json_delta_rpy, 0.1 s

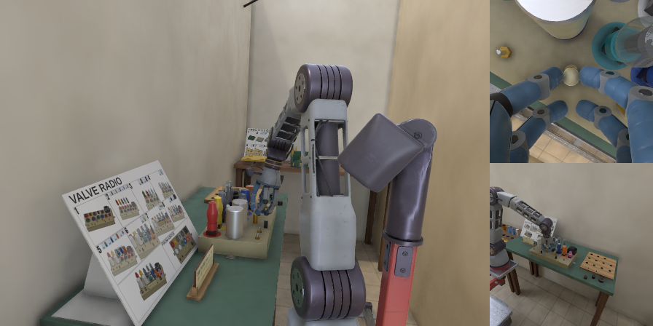R 504 -408 78, 20 13 -97, 56 -83 0, 14, tips 18 -15 147, 18 15 146, -18 12 146, -18 -12 146. Base. Camera 406 629 426, 15 -97 -18, -99 -16 4

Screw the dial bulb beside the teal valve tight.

{"arm": {"position": {"x": -1.0, "y": 3.2, "z": 0.0}, "rotation": {"roll": 0.0, "pitch": 0.0, "yaw": -9.7}, "grip": 0.00, "thumb": {"thumb_x": 0.2, "thumb_y": 2.7, "thumb_z": -1.1}, "index": {"index_x": 0.0, "index_y": -3.1, "index_z": -2.1}, "middle": {"middle_x": 0.0, "middle_y": -3.8, "middle_z": -2.3}, "ring": {"ring_x": 0.0, "ring_y": 3.9, "ring_z": -2.3}}}
